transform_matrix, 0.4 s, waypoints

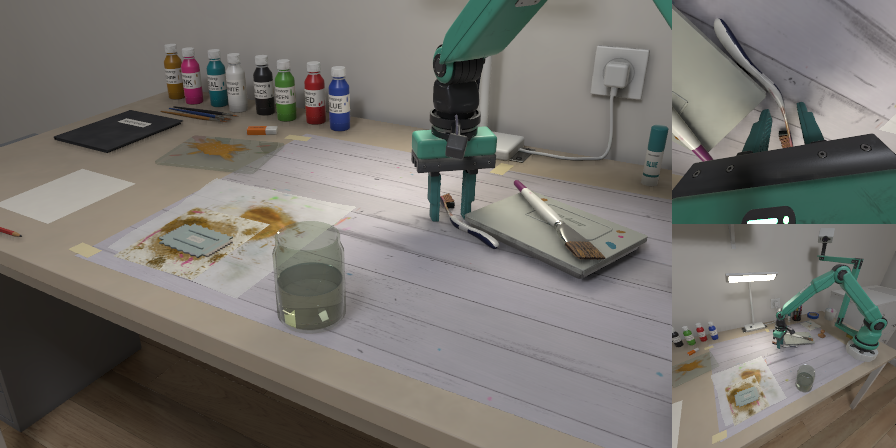R 437 -278 12, 0 0 -100, 78 63 0, 36. Camera 80 557 448, 50 -74 -45, -84 -54 -3
matrix: -0.626 0.780 0.002 0.437 0.780 0.626 -0.001 -0.278 -0.002 0.001 -1.000 0.012; gripper: 0.036

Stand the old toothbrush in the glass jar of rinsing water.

matrix: -0.626 0.780 0.002 0.437 0.780 0.626 -0.002 -0.278 -0.003 0.001 -1.000 0.013; gripper: 0.000
